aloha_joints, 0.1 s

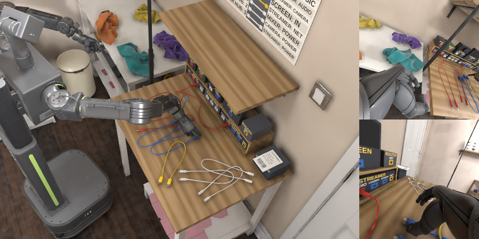R joints 100 53 -138 85 48 -81 165, 544 -521 57, 40 -33 -86, -32 -93 21, 49, tips 13 8 105, 20 68 106, 5 71 105, -9 33 56, -18 32 50. L joints 90 75 -99 128 95 -32 79, 429 125 188, -21 -86 -47, -92 1 40, 10, tips 15 -23 91, 15 -56 92, 6 -36 62, -8 -34 55, -18 -32 50. Torso joints 664. Base. Camera -228 -1148 1395, 45 43 -78, 73 -68 4
[1.563, 1.307, -1.720, 2.242, 1.657, -0.556, 1.382, 0.13, 0.015, -0.023, 0.091, 0.015, -0.056, 0.092, 0.006, -0.036, 0.062, -0.008, -0.034, 0.055, -0.018, -0.032, 0.050, 1.753, 0.928, -2.406, 1.488, 0.840, -1.408, 2.881, 0.61, 0.013, 0.008, 0.105, 0.020, 0.068, 0.106, 0.005, 0.071, 0.105, -0.009, 0.033, 0.056, -0.018, 0.032, 0.050, 0.664, 0.000, 0.000, 0.000]

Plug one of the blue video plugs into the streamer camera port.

[1.566, 1.309, -1.717, 2.243, 1.661, -0.560, 1.382, 0.13, 0.015, -0.023, 0.091, 0.015, -0.056, 0.092, 0.006, -0.036, 0.062, -0.008, -0.034, 0.055, -0.018, -0.032, 0.050, 1.699, 0.920, -2.381, 1.463, 0.821, -1.394, 2.900, 0.37, 0.013, 0.019, 0.105, 0.020, 0.060, 0.106, 0.005, 0.059, 0.105, -0.009, 0.033, 0.056, -0.018, 0.033, 0.051, 0.663, 0.000, 0.000, 0.000]
